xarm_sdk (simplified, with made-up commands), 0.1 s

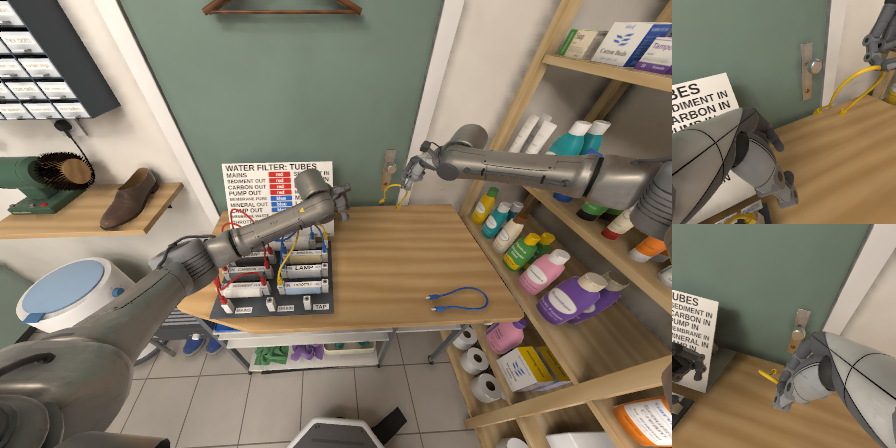R 781 -182 1110, -7 39 -92, 100 3 -6, 0, tips 19 46 124, 19 60 125, 7 48 68, -11 46 60. L 743 -2 1017, -1 -43 -90, -100 -1 2, 20, tips 16 -26 122, 17 -76 124, 6 -47 80, -11 -44 72. Base. Head 3 43. Camera 140 4 1534, 72 4 -69, 6 -100 0
right.set_servo_cartesian([781.2, -181.7, 1110.2, -176.3, -23.1, 90.5])
right.set_gripper_position(0)
right.move_thumb(18.7, 45.6, 123.7)
right.move_index(19.4, 59.5, 125.0)
right.move_middle(7.1, 48.3, 68.2)
right.move_ring(-10.7, 46.2, 60.0)
left.set_servo_cartesian([742.9, -2.1, 1016.9, 179.0, -25.6, -89.0])
left.set_gripper_position(161)
left.move_thumb(15.6, -25.9, 122.2)
left.move_index(17.0, -76.1, 124.1)
left.move_middle(6.4, -47.4, 80.1)
left.move_ring(-10.7, -43.5, 71.6)
base.move(0.0, 0.0, 0.0)
head.move(3.5, 43.2)

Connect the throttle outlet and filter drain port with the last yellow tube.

right.set_servo_cartesian([764.4, -151.5, 1155.7, -178.6, -29.6, 97.6])
right.set_gripper_position(1)
right.move_thumb(22.5, 75.0, 105.7)
right.move_index(25.2, 31.8, 104.8)
right.move_middle(7.1, 47.8, 68.6)
right.move_ring(-10.6, 46.0, 60.2)
left.set_servo_cartesian([743.0, -2.0, 1016.9, 179.0, -25.6, -89.0])
left.set_gripper_position(165)
left.move_thumb(15.5, -26.0, 122.2)
left.move_index(17.0, -76.2, 124.2)
left.move_middle(6.4, -47.4, 80.0)
left.move_ring(-10.7, -43.5, 72.2)
